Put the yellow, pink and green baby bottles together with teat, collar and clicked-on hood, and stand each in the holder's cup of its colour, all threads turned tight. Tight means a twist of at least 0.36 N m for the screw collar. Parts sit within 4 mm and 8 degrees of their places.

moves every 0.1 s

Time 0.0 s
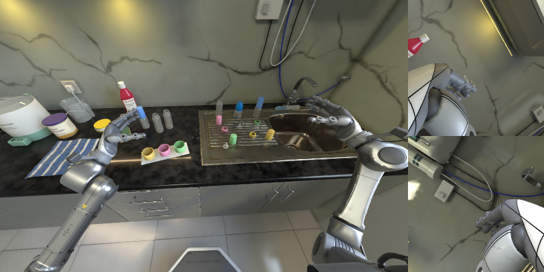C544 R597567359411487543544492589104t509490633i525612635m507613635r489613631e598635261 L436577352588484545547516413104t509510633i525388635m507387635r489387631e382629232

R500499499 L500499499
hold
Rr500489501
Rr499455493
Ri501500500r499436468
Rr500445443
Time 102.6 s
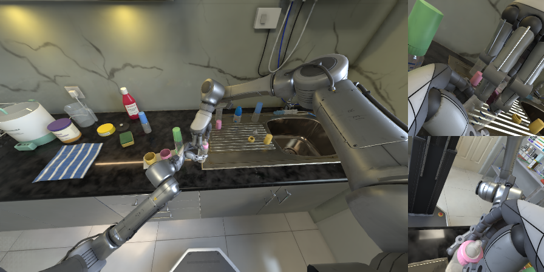C545 R497612357507600495443499418028t515528634i527574635m506570634r489546560e571534338 L498625356592534520522500402038t515475633i525423635m506419635r489417632e405639256

Rt502541482 L495498497t498512501i499487499m499489499r499491499
Rt502540483m501485494 Lt498511501i500489499m500491500r499495499
Rt500532488i496478492m501488495r500501500 Lt499505501i500497500m500498501r500499500
Rt500528490i496480493m501490496 Lt500500501i501502501m501503501r500503500
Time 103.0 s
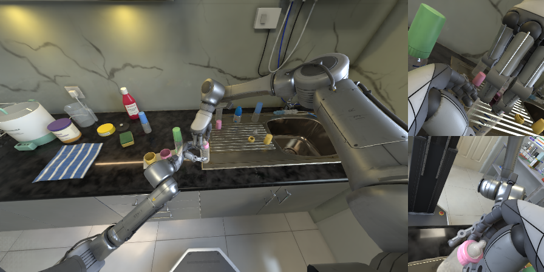C545 R498612357507600496443501418028t515528634i527574635m506570635r489547560e571534337 L497625356591536521523500403059t513486634i524411635m506411635r489411631e404639256

Rt500529490 Lt500497500i500501501m501500500r500501500
Rt500529490 L502499499500499499500t501494500i500503500m500502500r500503500
Rt500529490 L503499500501499497500i500505500m500504500r500505500
Rt499529490 L504500500501500495500
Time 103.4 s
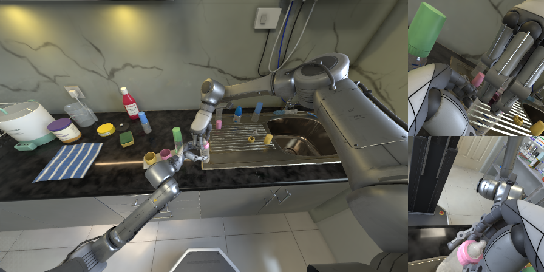C545 R498612357507600496443501418028t515527634i526574635m506570635r489547560e571534337 L498625356592533522523500403049t513481634i525416635m506415635r489415631e406639255

Rt499529490 L503500499501500496500t501496500i500505500m500505500r500505500
Rt499529490 L502499499500500497500i500505500m500505500r500505500
Rt499529491m501490497 L502499499500500498500t501497500i500505500m500505500r500505500
Rt499529490 Lt501497500i500505500m500505500r500505500
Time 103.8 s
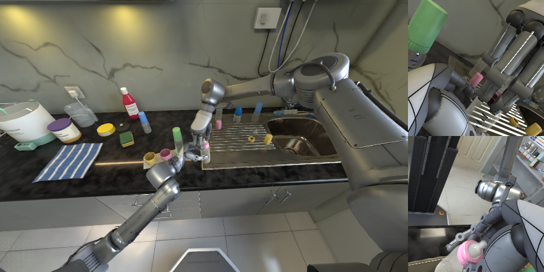C545 R498612357507600496443501418028t515527634i526574635m506570635r489547560e571534337 L498625356593529522523499403042t514478634i525421635m506420635r489421631e408640254

Rt499529490 Lt500501500i500499500m500505500r500505500
Rt499529490m501490496 Lt501489498i500506499m500502499r500504500
Rt499529491 Lt502473493i499515497m500506498
Rt499529491 Lt505458485i498523493m500510496r500506499
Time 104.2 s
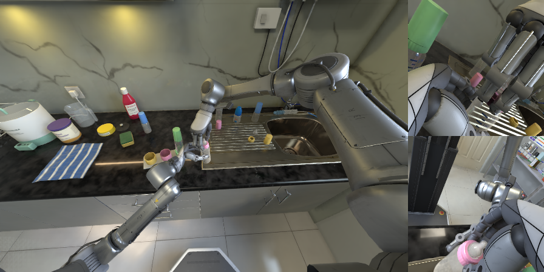C545 R498612357507600496443501418028t515527634i526574635m506570635r489547560e571534337 L499625356593529522523499403038t514476634i525423635m507422635r489424632e408640254

Rt499529490 Lt504459484i498523493m500512496r500507498
R500499498500501500500t499530490 L500499499500500499500t504459484i498525492m499514496r500508498
R501499498500507500500t499530490i496480494 Lt504460484
R501499499501516500500t499530490 Lt504460484
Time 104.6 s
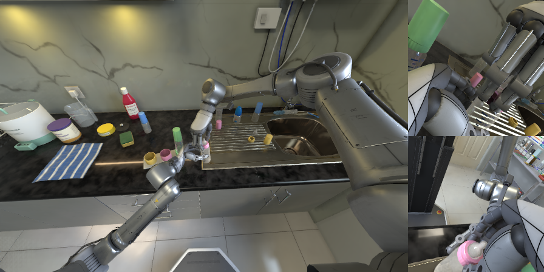C545 R498612357507600495437501422028t515527634i526573635m506570635r489547560e572533337 L499625356593528522523499403034t515474634i526424635m506424635r489425631e408641253

R502500500502522500500t499533488i496479493m501489495 Lt504459483m500512496
R502499499502523500500t500537486i496477492m500486495 Lt504460484
R501499499502517500500t501541483i495475490m500484493 Lt504460484
Rt501541482i495474490 Lt504461484r500508498
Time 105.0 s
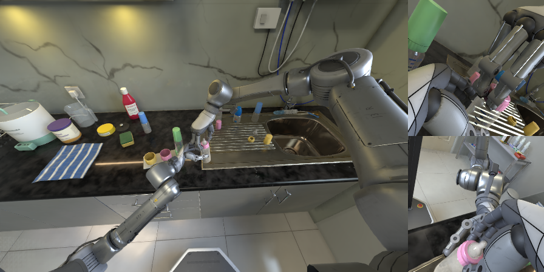C545 R498612357507600496420503440029t515527634i528573635m508571635r489547560e579531335 L499625356594528520521500402034t515473633i526424635m507422636r489424632e406640254

Rt501541482 L499499500500498500500t504461484m499514495
Rt501541483 Lt504461485
Rt501537486i494476491m499486494 Lt504461485
R501500498500503500500t500518495i496489497m499493498 Lt504461485
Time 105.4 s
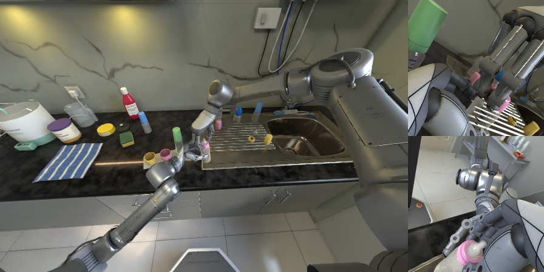C545 R498612357507600496420503440028t515527634i529572635m509571635r489547560e580531335 L499625356594529520521500402034t515473633i526424635m507423636r489424632e406640254

R501500498500504500500t500500499i499500500m499500500 L500499499t504461485
R501500499500505500500t500499500i499501500m500501500 Lt504461485
R501500499500505500500 Lt504461485i496525492
R501499499501505500500i500501500m501500499 Lt504461485
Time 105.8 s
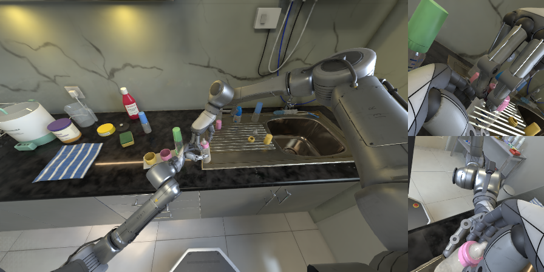C545 R498612357507600496417503444033t514524634i529574635m508574636r489547560e581531335 L499625356593528521522499403034t515474633i525424635m507423635r489425631e407640254

R501499499501504500500t500500499i500502500m500501500 Lt504461484
R501499499500503501500t499496500i500506500m500505500r500499502 Lt504460484
R500499499500503501500t499493500i499510500m499509500r500497506 Lt503460484
R500494499500501500500t499491500i497511500m498513499r500497507 Lt503460484
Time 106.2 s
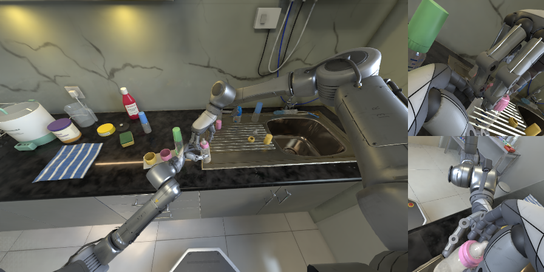C545 R498612358506600496415503448042t514521634i529580635m508578636r489546562e582530334 L498625356593528522523499403034t515474634i524424635m506423635r488426631e408641253

R500486499500498499500t499492500i497509500r500498507 Lt503460484
R503475501499490499500t499495500i498504500m499505500r500499505 Lt503460484
R506467502498480498500r500500504 Lt503460484
R511467507496470497500 L500501499500500501500t503460484
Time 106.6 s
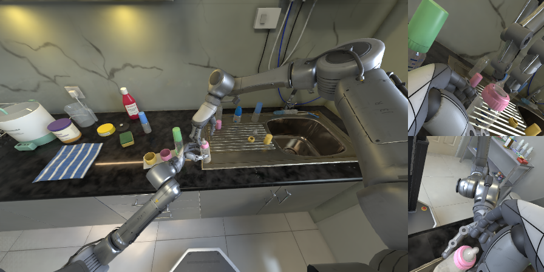C545 R500601359508600496427503432058t513514634i526588635m507588635r489544570e580526335 L498625356593528522523499403034t515474634i524424635m506423635r488426631e408641253

R517474512496462495500 L500503499500500502500t503460484
R521485519496456493500r500500501 L500505500500500503500t503460484
R523495523497453492500t500501500 L500506499500500503500t503460484
R521503525498452491500 L500507499500500503500t503460484
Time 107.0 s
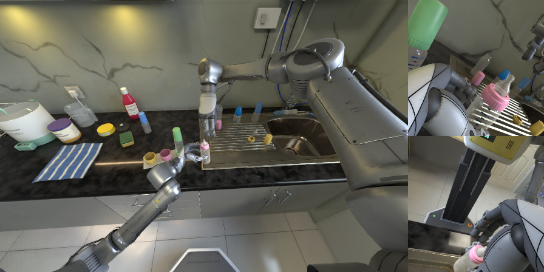C545 R508596366517599498473503404058t513513634i526588635m507588635r489544571e563527337 L498627356592532522523500403034t515474634i524424635m506424635r488426631e408641253

R520508526499451490500e446507501 L501507499500500503500t502460484
R518511526501451490500e452502499 L501506498500500503500t502460484
R517514527503452491500e464497497 L501504498500500503500t502460484
R517515527504452492500 L501502499t502460484
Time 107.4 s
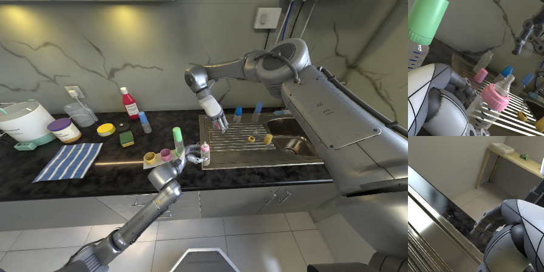C545 R517602380524596516549503413057t513514634i526588635m507588635r489544572e546527337 L499630356591536522523501403034t515474634i524424635m506424635r488426631e408641253

R517516527505451492500 L501501499500500501500t502460484
R515516528507451493500 L501501499t502460484
R514517529508451494500 Lt502460484
R514518529508451496500 Lt502460484i498524492
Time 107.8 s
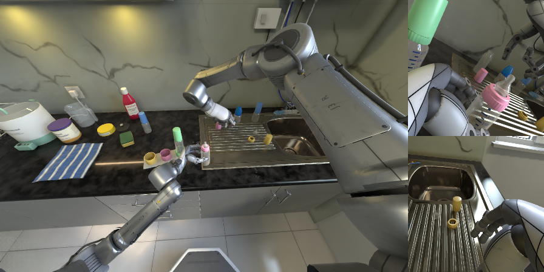C545 R523610393513591539594502465057t513514634i526588635m507588635r489544572e545521336 L499630356591536522523501403034t515474634i524424635m507424635r488426631e408641254

R514518530508452498500 Lt502460484
R513518530508452499500 Lt502460484
R513518531509451500500 Lt501460484
R512518531508451502500e545502499 Lt501460484
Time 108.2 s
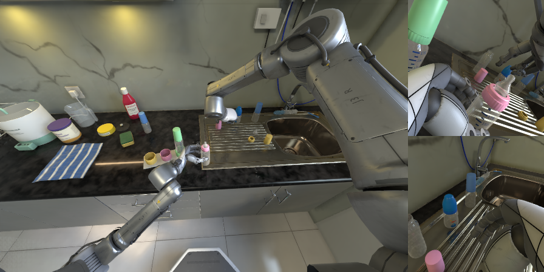C545 R527617407482586548594501534057t513514634i526588635m507588636r489544572e556516335 L499630356591536522523501403034t515474634i524424635m507424635r488426631e408641254

R511518532508452504500e552513500 Lt501460484
R510519535507455505500e545522501 Lt501461484
R508520537506460505500 Lt501461484
R505520530504472503500e521533503 Lt501461484
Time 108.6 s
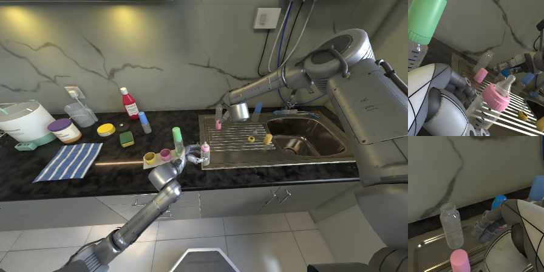C545 R528626422451580534559501581057t513514634i526588635m507588636r489544572e573523335 L498630356590536522523501403034t515474634i524424635m507424635r488426631e408641254

R502518519502485502500e511533505 Lt501460484
R499511510502494501500e505523503 Lt501460484
R499504503e502513502 Lt501460484
Lt501460484
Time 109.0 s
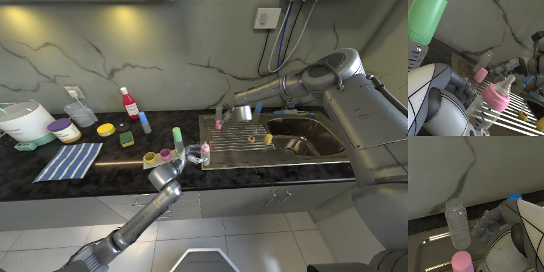C545 R528630425448579531551500586057t513514634i526588635m507588636r489544572e577531336 L499631356590536522523501403034t515474634i524424635m507424635r488426631e408641253

R500499499 Lt500460484
Rt500501500i500499500m500499500 Lt500460484
R496506501500499500500t501504500i500496500m500496500 Lt500460484
R490516504t501505500i500495500m500495500 Lt500460484
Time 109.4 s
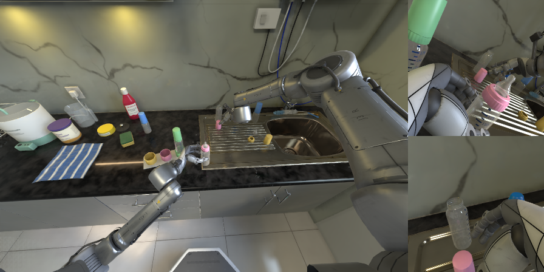C545 R527632426448579531551500586053t513516634i526586635m507586636r489544572e576533337 L499631356590536522523501403034t515474634i524424635m507424635r488426631e408641254

R489522505500499500500t501505500i500495500m500495500 Lt500460484
R490521504500498500500t501504500i500495500m500495500 Lt500461484
R495515502t501503500i500495500m500495500 Lt500460484
R497509501t500503500i500495500m500495500 Lt500460484
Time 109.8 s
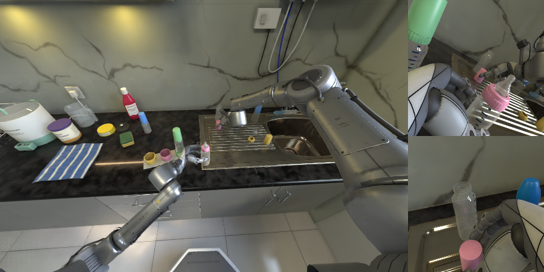C545 R524640428447580529549501587042t514521634i526579635m507579635r489544572e572541338 L499631356590536522523501403034t515474634i524424635m507424635r488426631e408641253

R498504500t500503500i500495500m500495500 Lt500460484
R499502499t501503500i500495500m500495500 Lt500461484
Rt501504500i500495500m500495500 Lt499461484
Ri500495500m500495500 Lt499461484
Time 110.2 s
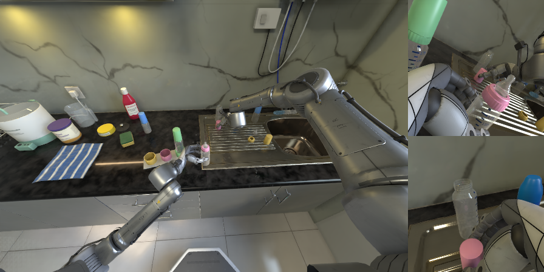C545 R523641428447580529549500587034t514524634i526574635m507574636r489544572e571542338 L499631356590536522523501403034t515474634i524424635m507424635r488426631e408641253

Rt501504500i500495500m500495500 Lt499461484
Rt500499500i500495500m500500499 Lt499461484
Rt501510498i499495499m500495498r500500499 Lt499461484
R498493495t503527492i498489496m499487494r500500497 Lt499461484
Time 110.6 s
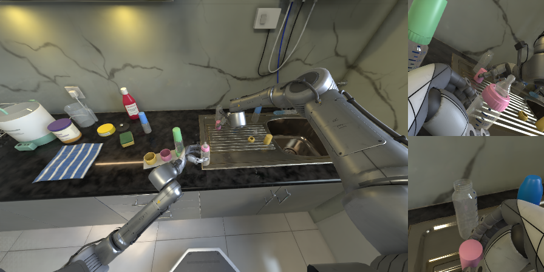C545 R523641428447580529549500587030t514525634i526570636m507571635r489544571e571542338 L499631356590536522523501403034t515474634i524424635m507424635r488426631e408641253

R496485490t505542484i497482493m499481492 Lt499461484
R492479479501499499500t505542483i497480492m499480491r500500497 Lt499461484
R488477468501498499500t504540483i497479492m500480491r500500497 Lt499461484
R485474462501498499500t504538484i497479492m500479491r500500497e512474494 Lt499461484
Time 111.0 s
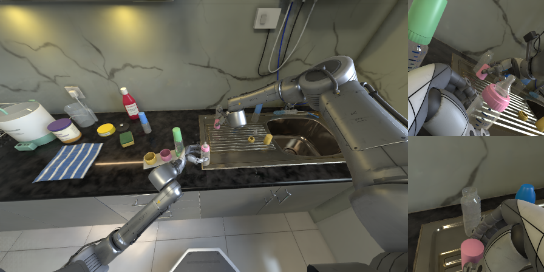C545 R519632419447580530548499588023t515530633i526569635m507569634r489544567e576535337 L499631356590536522523501403034t515474634i524424635m507424635r488426631e408641253

R485472460501497498500t504537484m499480491r500500497 Lt498461484r501507498
R485470459501497498500t504537484r500500497 Lt498461484
R487468459501497498500t504538484r500501497 Lt498461484
R487468459501497498500t504538484r500501497 Lt498461484
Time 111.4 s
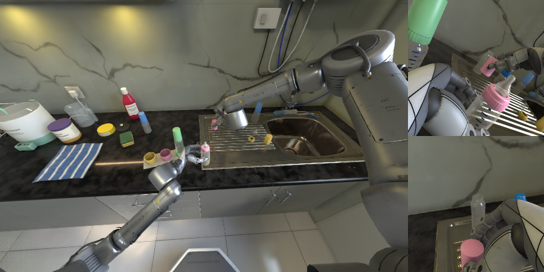C545 R514619402449580530544495589022t515530633i526568635m506569635r489544563e582523333 L499630356591536522523501403034t515474634i524424635m507424635r489426631e408641254

R487470458501497498500t504538484r500501497e502471491 Lt498460484r500506498
R487471458501497498500t503538484r500501498 Lt498460484
R486471457501496497500t503538484 Lt498460484
R487472457501496498500t503538484r500502499 Lt498461484
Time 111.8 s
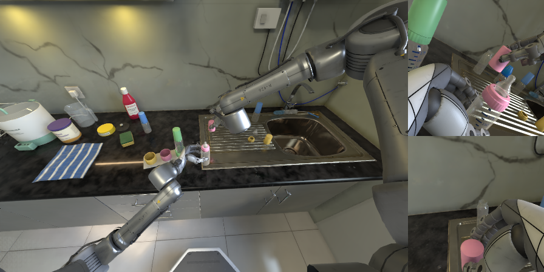C545 R508607385450581530540492591023t515530633i526568635m506568635r489546561e583511329 L499630356591536522523501403034t515474634i524424635m507424635r489426631e408641254

R487473456501497498500t503538484e496476491 Lt498461484
R487474455501497498500t503538484e492476492 Lt498461484
R485475455501497498500t503538484e489478493 Lt498460484
R486480458501497498500t503538484e488483495 Lt498460484
